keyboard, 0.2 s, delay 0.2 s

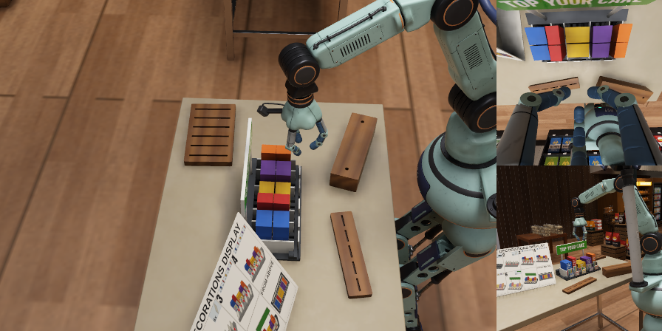R 111 1111 1036, 8 100 0, 58 -5 81, 31, tips 0 -24 147, 20 12 147, -21 12 147. Base. Camera 1389, -2 75 66, 100 2 0

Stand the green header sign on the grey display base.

esc
